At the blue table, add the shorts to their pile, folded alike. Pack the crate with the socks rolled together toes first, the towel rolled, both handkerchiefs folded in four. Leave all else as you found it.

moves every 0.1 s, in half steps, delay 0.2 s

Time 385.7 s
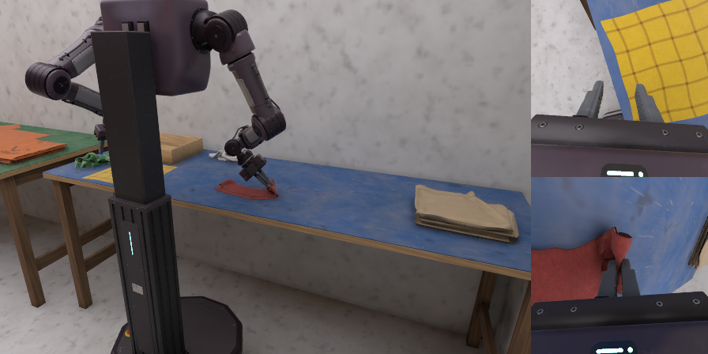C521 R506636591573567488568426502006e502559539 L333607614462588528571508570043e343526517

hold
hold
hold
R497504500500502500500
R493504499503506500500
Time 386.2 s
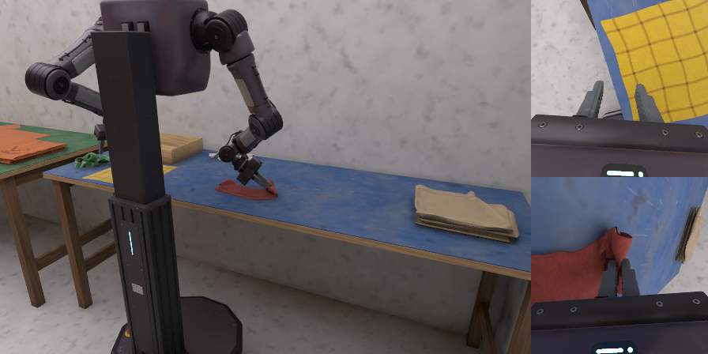C521 R505636591578561488562421502006e500559541 L333607614462588528571508570043e343526517

R490504500503508500500
R488504498501510498500
R489504501503510497500
R489504501504510498500
R490502500503508500500
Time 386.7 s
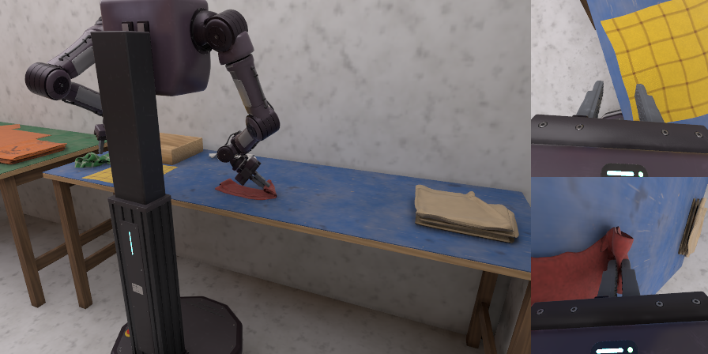C521 R503637591578560483560420495006e497560542 L333607614462588528571508570043e343526517

R493502499501506498500
hold
hold
hold
hold
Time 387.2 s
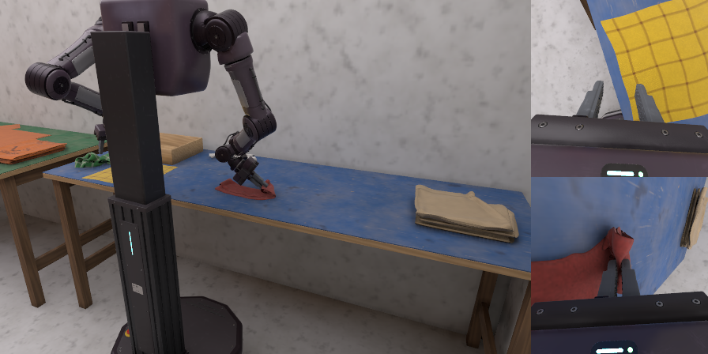C521 R501637592578560480559420492006e495561543 L333607614462588528571508570043e343526517

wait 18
R498502499502504501500
R496504499503506500500
R493504499503510500500
R493502499503512500500
R494504498503514500500
R493504499503514500500
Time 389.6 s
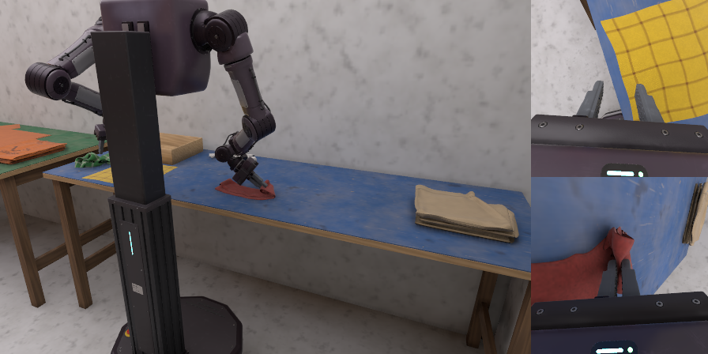C521 R500637592576560477559420487006e494561543 L333607614462588528571508570043e343526517

R493504499506514499500
R493504499506512499500
R494504501503510500500
R497502500502508501500
hold
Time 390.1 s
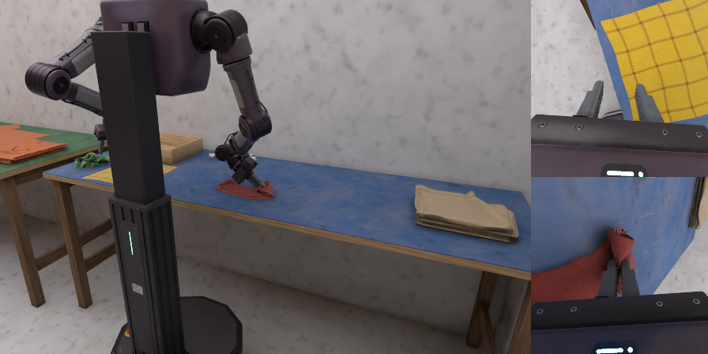C521 R498638592573561470556421477006e491562544 L333607614462588528571508570043e343526517

R498502499
hold
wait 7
R501500498500500500508
R504500498500498500510
R505498497501498498505
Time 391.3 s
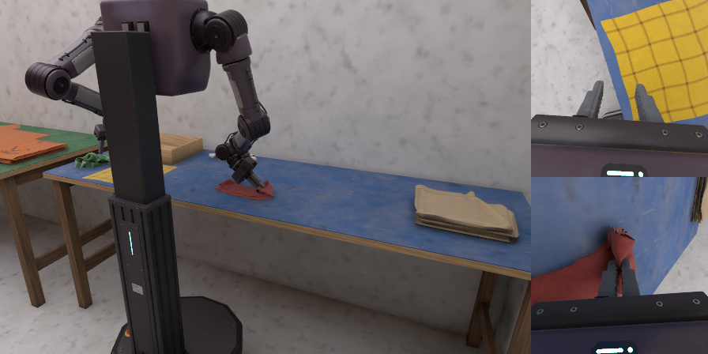C521 R498638592572561468556421475006e491562544 L333607614462588528571508570043e343526517

R504498498501496498513
R501498498500496500500
R501496498500496500507
R498496499502496501500
R494496501
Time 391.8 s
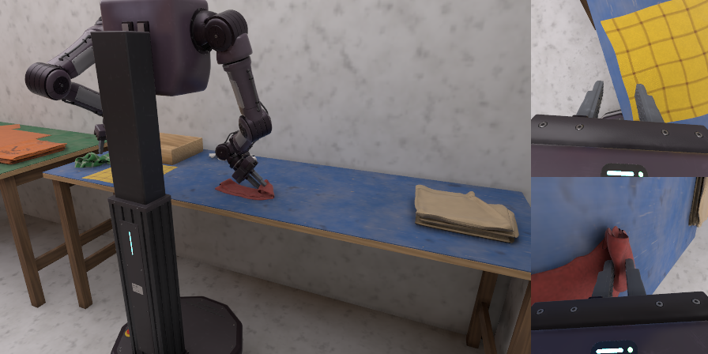C521 R499636592573561471557421477023e492562543 L333607614462588528571508570043e343526517

R485496506500498503500
R478496508501498506503
R481492505504498511500
R487490503504496517504
R494486501508492522500
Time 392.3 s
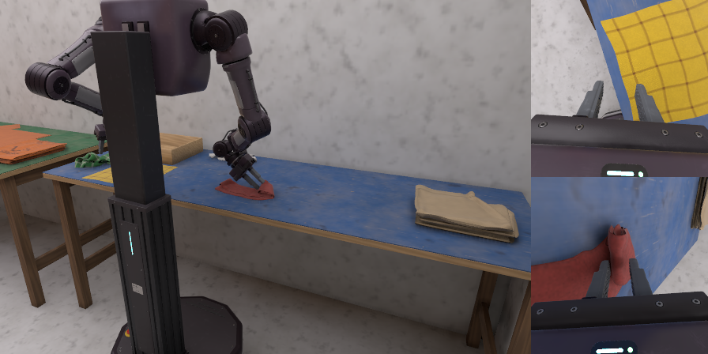C521 R495634593571566474561425477026e491563540 L333607614462588528571508570043e343526517

R497482500508490528503
R498478499508490528500
R497480500508490528504
R498486499507488529500
R501492498507488529500
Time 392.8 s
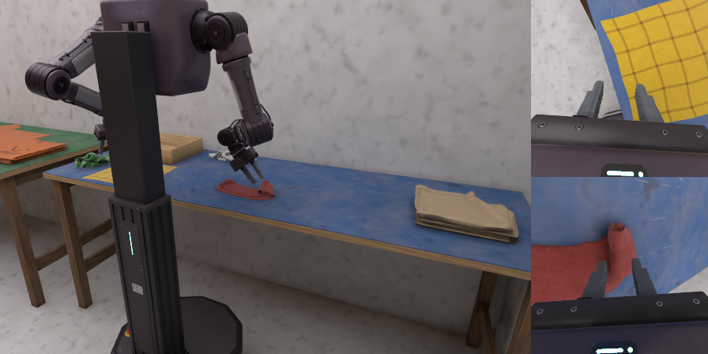C521 R493629594554583485580444478037e493563528 L333607614462588528571508570043e343526517

R504498498507490529500
R507502498504490529504
R512504495503488531500
R515504494503488531500
R519502492504490529500
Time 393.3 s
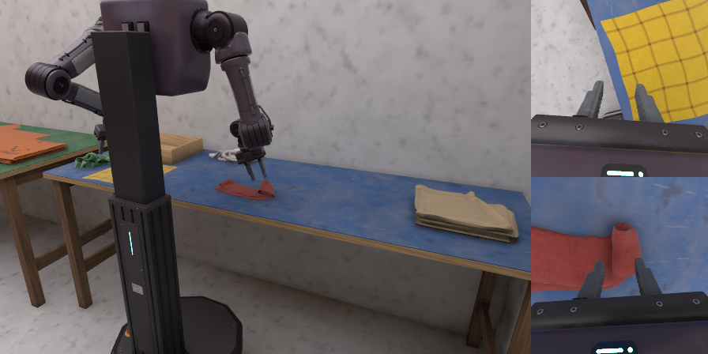C521 R495628593529596494595471486041e492563518 L333607614462588528571508570043e343526517

R523502491504490529504e446508490
R529504490504490529500e426512509
R530506489503490528500e414514538
R526506490502492523500e420510553
R516506493503494515500e438504550
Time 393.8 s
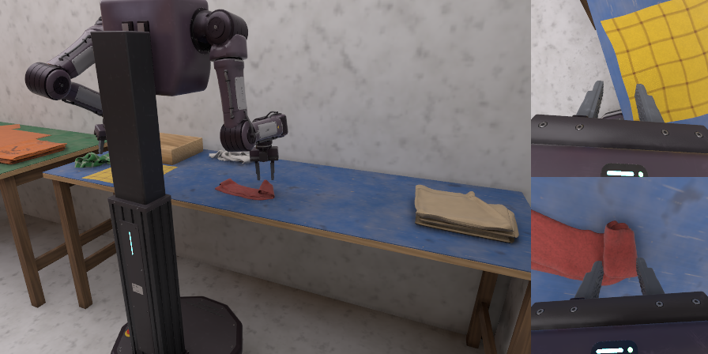C521 R502628591501600500600499495045e475566519 L333607614462588528571508570043e343526517

R508504494499496507500e466500532
Re488498511
hold
hold
hold
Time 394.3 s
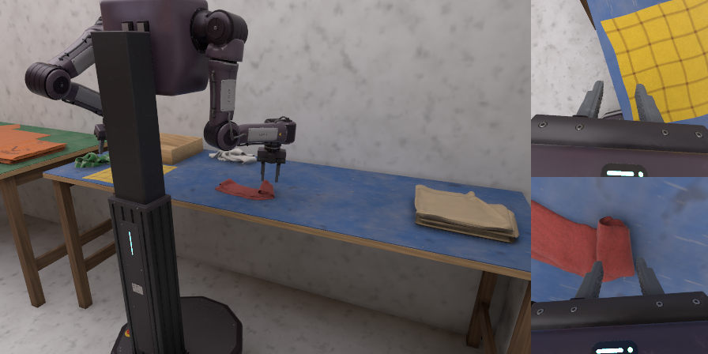C521 R504629589493600500600507498045e467566526 L333607614462588528571508570043e343526517

R504502498 B500501500
R505502497 B500503500
R509502495 B500506500
R512502495 B499508500
R515502494 B499509500
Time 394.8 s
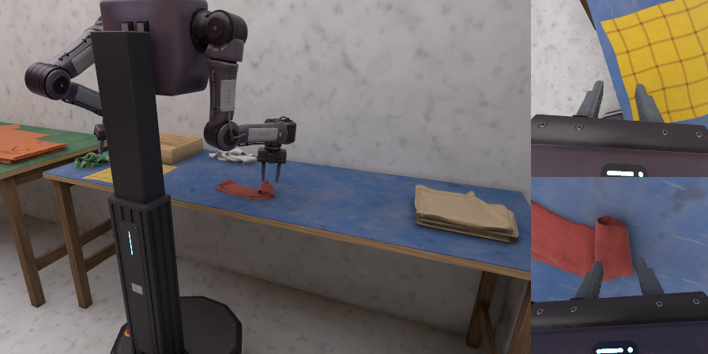C521 R505629589493600500600507498045e466566527 L332607614462588528571508570043e342526518

R520500491 B499511500
R525502489 B500512500
R525502489 B500513500
R526502488 B499514500
R526502488 B499515500
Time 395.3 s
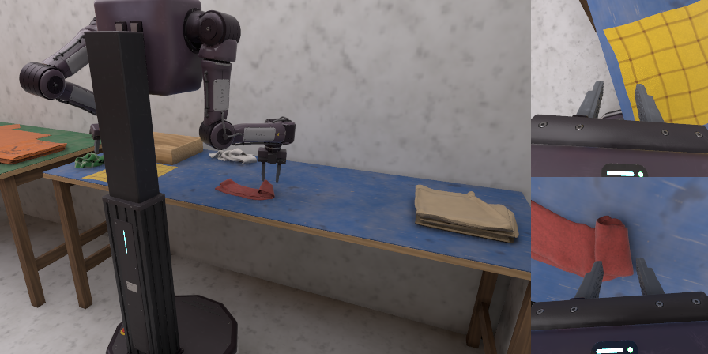C521 R505629589493600500600507498045e461566531 L326607617462588528571508570043e337526520

R527502486 B499516500
R529502487 B499516500
R529502487 B499515500
R527500489 B499515500
R526502488 B499514500
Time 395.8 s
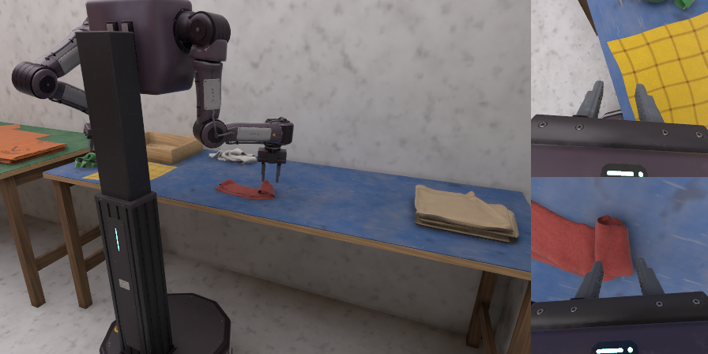C521 R505629589493600500600507498045e455566537 L318607620462588528571508570043e329526524

R523502488 B499513500
R522502489 B500511500
R519502492 B500510500
R515502494 B500508500
R511502493 B499506500
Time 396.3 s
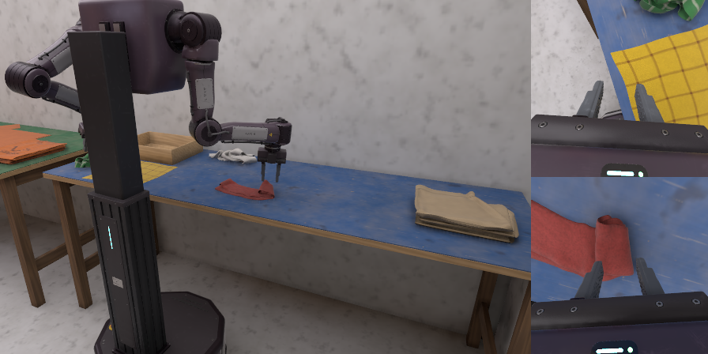C521 R505629589493600500600507498045e451566541 L312607623462588528571508570043e323526526

R507502495 B499504500
hold
hold
hold
hold
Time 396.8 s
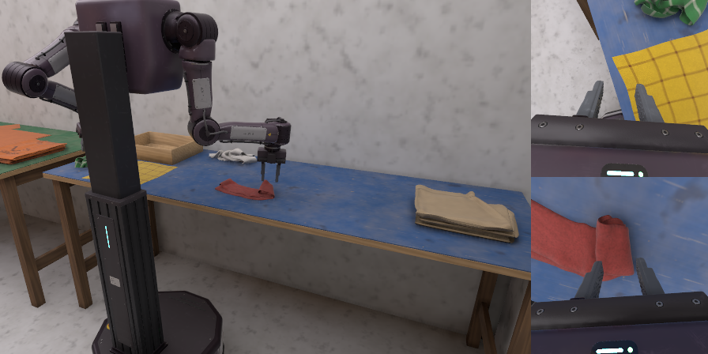C521 R504629589493600500600507498045e450566542 L310607623462588528571508570043e321526527

Re488500495
Re480500489
Re482500488
Re482500488
hold
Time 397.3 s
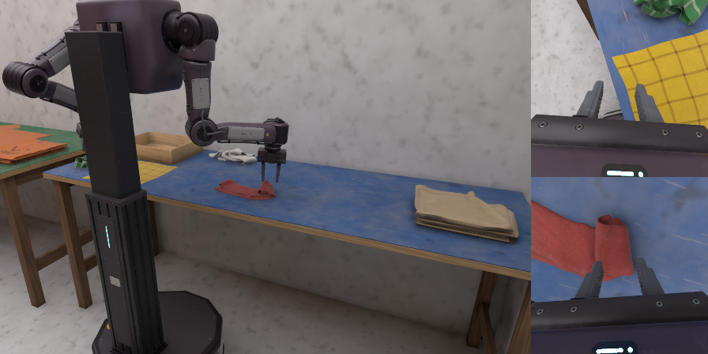C521 R505629589493600500600507498045e447566541 L310607623462588528571508570043e321526527

R504508498499500504500e493500505
R507518498501500511500
R506528499500500518500
R506534499501498524500
R506534499501498524500
